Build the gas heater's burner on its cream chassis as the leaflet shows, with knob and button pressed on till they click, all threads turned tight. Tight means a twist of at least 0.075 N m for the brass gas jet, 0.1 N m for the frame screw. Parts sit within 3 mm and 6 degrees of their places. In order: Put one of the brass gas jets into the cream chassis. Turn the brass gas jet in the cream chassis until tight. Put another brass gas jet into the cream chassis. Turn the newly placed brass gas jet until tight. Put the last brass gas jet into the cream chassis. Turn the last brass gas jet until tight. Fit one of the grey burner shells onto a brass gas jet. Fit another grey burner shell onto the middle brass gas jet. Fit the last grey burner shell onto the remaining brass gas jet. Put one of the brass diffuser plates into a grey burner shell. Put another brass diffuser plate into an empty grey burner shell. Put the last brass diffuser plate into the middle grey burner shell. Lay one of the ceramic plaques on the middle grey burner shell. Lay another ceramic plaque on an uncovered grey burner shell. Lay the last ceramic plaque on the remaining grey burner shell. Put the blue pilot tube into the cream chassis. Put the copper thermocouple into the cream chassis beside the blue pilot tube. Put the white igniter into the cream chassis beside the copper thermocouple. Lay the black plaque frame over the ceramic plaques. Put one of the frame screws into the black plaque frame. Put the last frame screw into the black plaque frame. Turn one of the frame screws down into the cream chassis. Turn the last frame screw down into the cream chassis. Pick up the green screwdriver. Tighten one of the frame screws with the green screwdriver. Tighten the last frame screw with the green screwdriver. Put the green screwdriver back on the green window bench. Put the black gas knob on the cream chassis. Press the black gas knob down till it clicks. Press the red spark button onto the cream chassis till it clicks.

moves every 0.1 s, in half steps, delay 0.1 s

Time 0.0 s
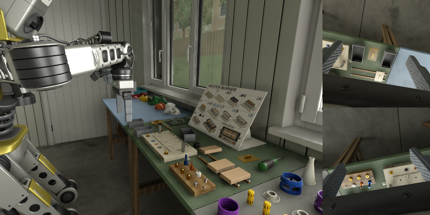C513 R468545408500600500458500591110e446500340 L430524496500600500457500591110e380477547

hold
B500500496
B501500484
B502500468
R501500498 B502500453
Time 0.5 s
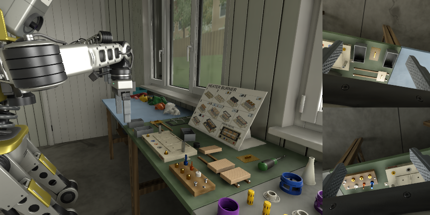C513 R467545405500600500460500592110e444500339 L432524494500600500460500592110e382477546

L501500498 B502500442
R499500497 L501500498 B503500434
L501500498 B503500429
B503500428
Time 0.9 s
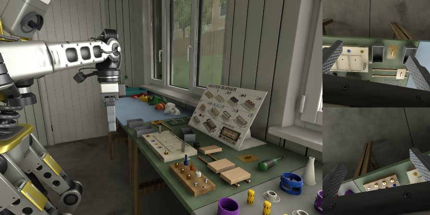C513 R461545385500600500477500597110e428500325 L443524479500600500477500597110e401477540

B503499431
B503500438
B503500448
B502500461
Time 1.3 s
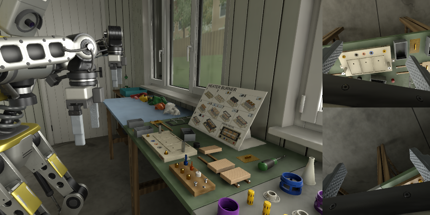C513 R451545365500600500497500600110e406500312 L452524460500600500497500600110e424477528

B501500476
L499500502 B501500491
R501500503 B508500500
B520500502
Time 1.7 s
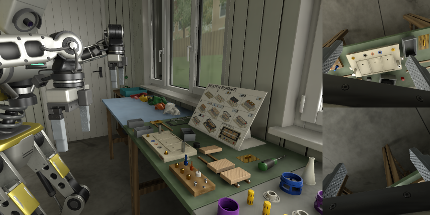C513 R448545359500600500503500600110e397500309 L454524455500600500503500600110e432477522

B533500500
R504502500 B545500499
B554500499
B560500499
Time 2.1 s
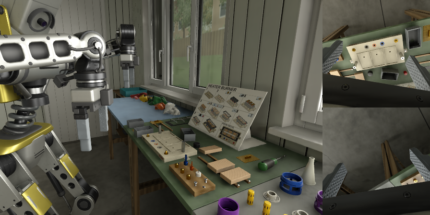C513 R463545359500600500503500600110e410500308 L469524454500600500503500600110e444477523

B563500499
B564500499
B563500499
B559500500
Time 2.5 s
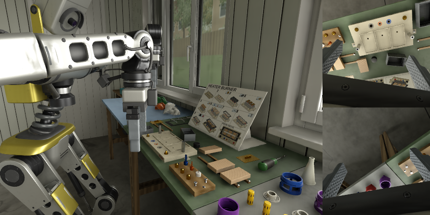C513 R490545358500600500503500600110e436500308 L497524453500600500503500600110e471477522

B553500500
B544500500
B533500499
B520500499
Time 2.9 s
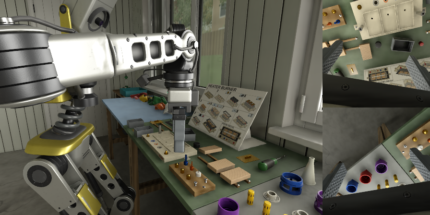C513 R512545357500600500503500600110e459500307 L518524453500600500503500600110e494477521

B508500501
B501500509
B500500522
L501500503 B501500538
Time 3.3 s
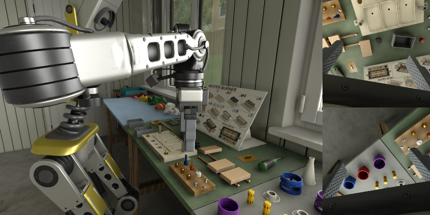C513 R516545359500600500501500600110e466500307 L521524454500600500501500600110e499477521

R503500503 B503500553
B503500563
L499500502 B503500569
R500500500 B503500571
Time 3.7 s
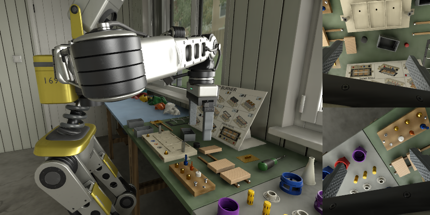C513 R528545375500600500485500599110e484500315 L517524470500600500485500599110e485477531

B503500569
B503500563
B502500553
B502500539
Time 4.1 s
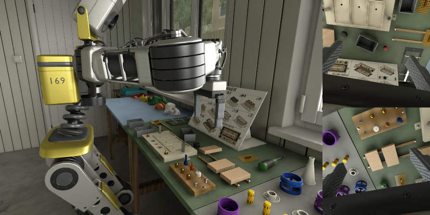C513 R538545397500600500466500594110e508500329 L509524488500600500466500594110e465478542

B501500524
R499500497 L501500498
R500500496
L501500498
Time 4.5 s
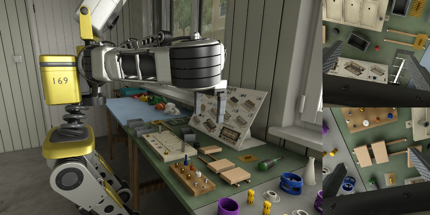C513 R540545404500600500460500592110e516500337 L505524493500600500460500592110e456478545

hold
hold
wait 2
R500506500 L500506500
R500520500e500518500 L500520500e500518500
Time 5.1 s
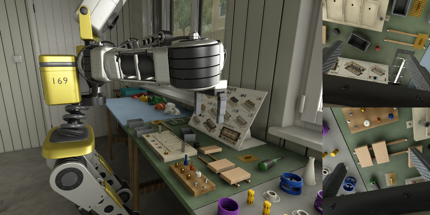C513 R540545403500600500461500592110e515500336 L506524492500600500461500592110e457478545

R500536500e500536500 L500536500e500536500
R500548500e500546500 L500548500e500546500
R500550500e500546500 L500550500e500548500
R500550500e500546500 L500550500e500548500
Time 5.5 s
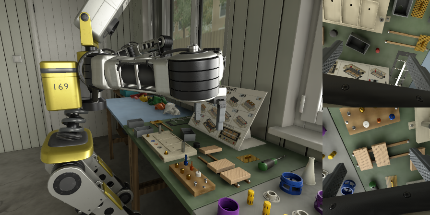C513 R540552403500600500461500592110e515506336 L506531492500600500461500592110e457484545

R500546500e500546500 L500546500e500546500
R500542500e500544500 L500542500e500544500
R500536500e500542500 L500536500e500540500
R500522500e502532501 L500522500e499530497
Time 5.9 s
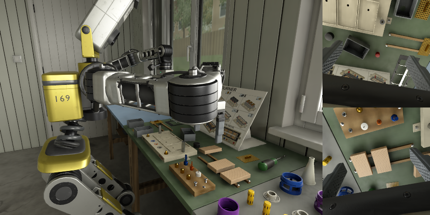C513 R540563403500600500461500592110e515516336 L505541492500600500461500592110e457494545

L500508500
R500500500
hold
hold
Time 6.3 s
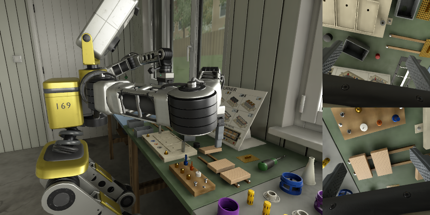C513 R540565403500600500461500592110e515520336 L505544492500600500461500592110e456498545

hold
R487510489500482500460 L482508519500484500500
R471518476500460500460 L462516539500468500500
R455530468500438500460 L441526559500452500500
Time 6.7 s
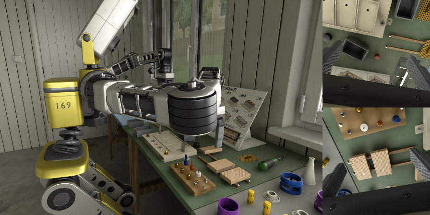C513 R539566402500600500456500590105e515520335 L504545494500600500457500590110e455498546

R449540461500426500460 L428532571500442500500
R449550459500418500461 L422538575500436500500
R452554462500418500500 L422540575500434500500e390530541
R464556471500426500500 L424544576500434500500e388532530
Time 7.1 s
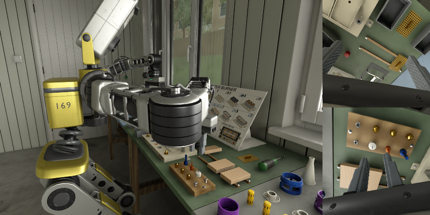C513 R528576393500600500413500550026e503522324 L488552510501600500421500561110e430505558

R475552482500438500500 L426548575499436502500
R486544491500456500500 L427554573499436502500
R495532496500474500500 L430558572501436503500
R500516500500488500500 L432564566502436501500
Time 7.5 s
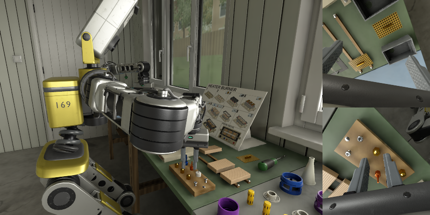C513 R523585390500600500401500514026e499522322 L474561524500600499403501523110e412512561

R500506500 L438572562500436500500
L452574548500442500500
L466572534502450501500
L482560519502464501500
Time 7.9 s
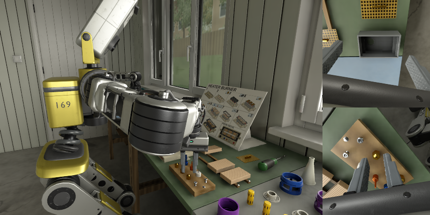C513 R523587390500600500400500509026e499523322 L461576536500600499403500477110e391520557

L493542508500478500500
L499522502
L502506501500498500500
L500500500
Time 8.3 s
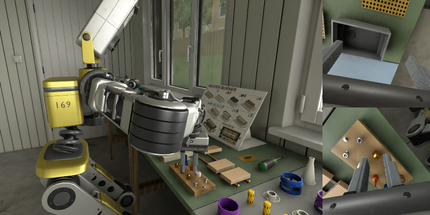C513 R523587390500600500400500509026e499523322 L458586539500600500409500459110e389521556

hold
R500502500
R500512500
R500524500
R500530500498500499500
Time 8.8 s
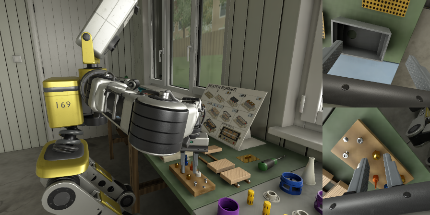C513 R523588390500600501400500509026e499523322 L458586539500600500409500459110e389521557

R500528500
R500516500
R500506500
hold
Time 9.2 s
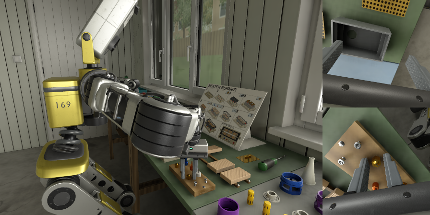C513 R523593390500600500400500509026e500524323 L458586539500600500409500459110e389521557

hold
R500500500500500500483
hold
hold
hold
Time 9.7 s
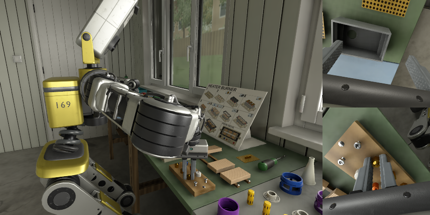C513 R523594390500600500400500509013e500524323 L458586539500600500409500459110e389521557

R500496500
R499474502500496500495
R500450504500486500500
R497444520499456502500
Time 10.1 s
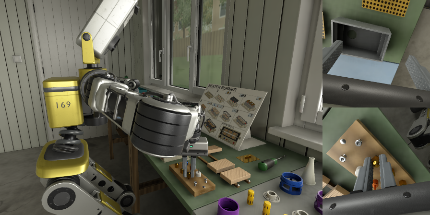C513 R523588390501600500400501505013e500523323 L458586539500600500409500459110e389521557

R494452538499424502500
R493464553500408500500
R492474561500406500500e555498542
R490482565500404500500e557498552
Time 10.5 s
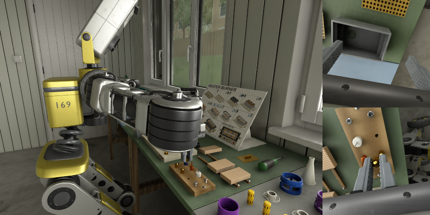C513 R522581399500600500411500454013e506524327 L458586539500600500409500459110e389521557

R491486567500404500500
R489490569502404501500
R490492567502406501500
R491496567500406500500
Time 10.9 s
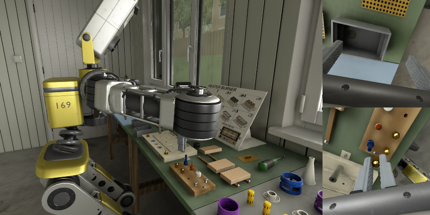C513 R519578413500600500463500407013e518524339 L458586539500600500409500459110e389521557

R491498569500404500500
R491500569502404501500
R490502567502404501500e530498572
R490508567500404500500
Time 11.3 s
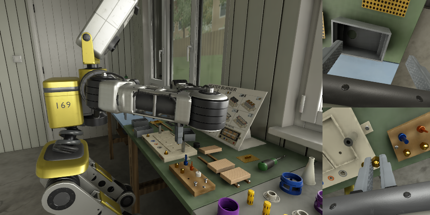C513 R517577428499600500532500405013e527526354 L458586539500600500409500459110e389521557

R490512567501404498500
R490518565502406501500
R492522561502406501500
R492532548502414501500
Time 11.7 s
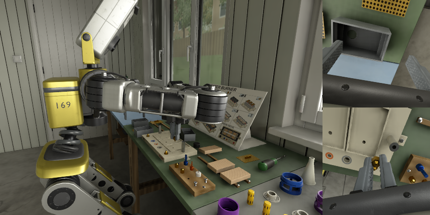C513 R515580442499600500586500449013e532527370 L458586539500600500409500459110e389521557

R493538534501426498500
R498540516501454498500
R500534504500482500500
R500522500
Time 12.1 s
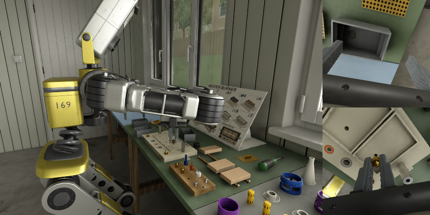C513 R514588448500600500600500491013e532530378 L458586539500600500409500459110e389521557

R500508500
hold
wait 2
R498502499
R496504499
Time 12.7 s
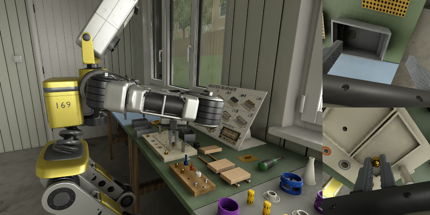C513 R514590448500600500600500491013e532532378 L458586539500600500409500459110e389521557

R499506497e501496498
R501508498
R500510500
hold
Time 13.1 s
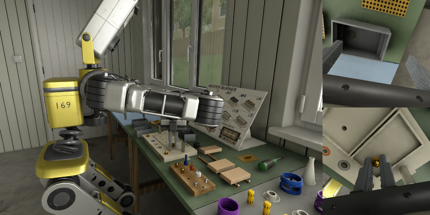C513 R514591447500600500600500491013e532531378 L458586539500600500409500459110e389521556

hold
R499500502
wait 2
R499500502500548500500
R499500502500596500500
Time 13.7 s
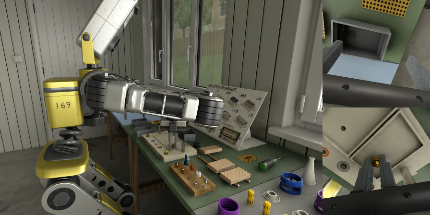C513 R513592447500600500600500491013e532532378 L458586539500600500409500459110e389521556

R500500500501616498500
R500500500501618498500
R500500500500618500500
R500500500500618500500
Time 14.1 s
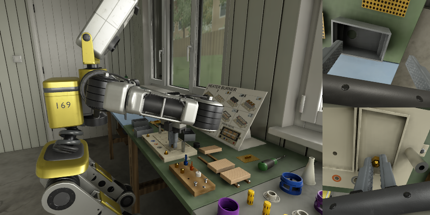C513 R513592447500600500565500424013e532535377 L458586539500600500409500459110e389521557

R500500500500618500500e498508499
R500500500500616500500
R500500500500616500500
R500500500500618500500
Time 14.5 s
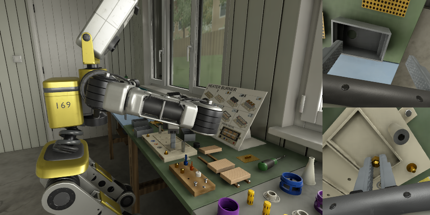C513 R513592447500600500485500401013e531538377 L458586539500600500409500459110e389521557

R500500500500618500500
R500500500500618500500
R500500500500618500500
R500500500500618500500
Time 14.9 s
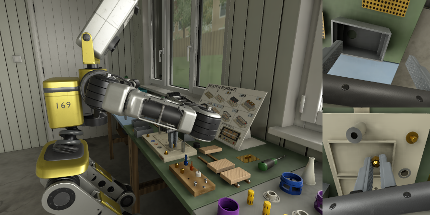C513 R513592448500600500415500447013e530542377 L458586539500600500409500459110e389521556

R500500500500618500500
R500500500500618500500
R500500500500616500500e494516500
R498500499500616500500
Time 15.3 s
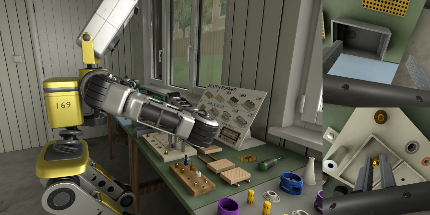C513 R513593448500600500405500530013e528547377 L458586539500600500409500459110e389521556

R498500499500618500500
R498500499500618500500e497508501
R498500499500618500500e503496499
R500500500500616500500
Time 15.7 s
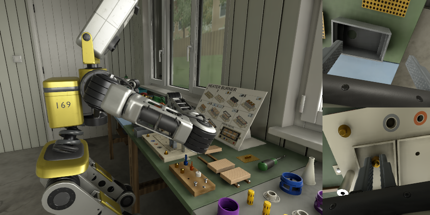C513 R514593448500600500461500592013e527550378 L458586539500600500409500459110e389521557

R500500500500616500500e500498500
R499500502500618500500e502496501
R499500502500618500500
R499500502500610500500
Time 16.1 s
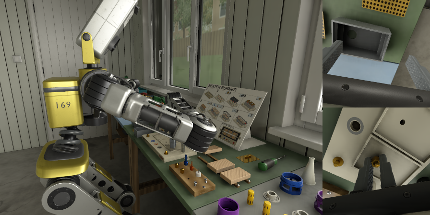C513 R514593447500600500554500584013e527550378 L458586539500600500409500459110e389521557

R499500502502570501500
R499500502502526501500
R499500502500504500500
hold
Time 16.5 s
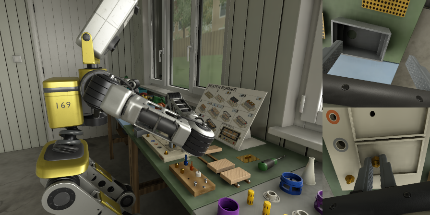C513 R513593447500600500583500555013e526552378 L458586539500600500409500459110e389521557

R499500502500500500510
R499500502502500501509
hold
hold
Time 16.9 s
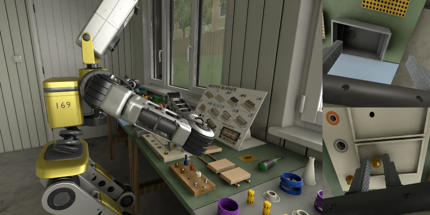C513 R513593448500600500584500555022e526552378 L458586539500600500409500459110e389521556

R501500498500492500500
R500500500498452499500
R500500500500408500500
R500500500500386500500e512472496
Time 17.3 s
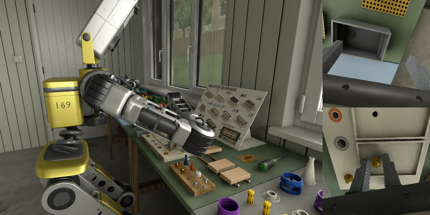C513 R513593448500600500568500573022e526551378 L458586539500600500409500459110e389521556

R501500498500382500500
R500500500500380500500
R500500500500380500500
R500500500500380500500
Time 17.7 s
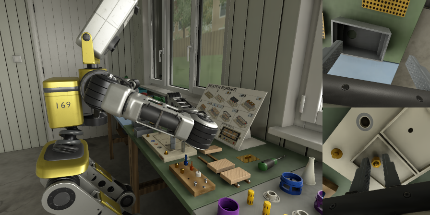C513 R513593448500600500499500600022e528547377 L458586539500600500409500459110e389521556

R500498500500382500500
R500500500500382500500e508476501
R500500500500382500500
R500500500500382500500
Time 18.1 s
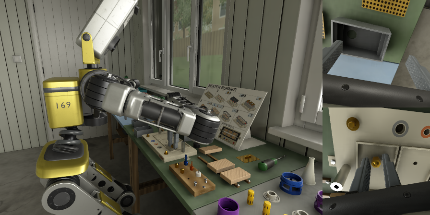C513 R513593448500600500423500564022e530542377 L458586539500600500409500459110e389521556

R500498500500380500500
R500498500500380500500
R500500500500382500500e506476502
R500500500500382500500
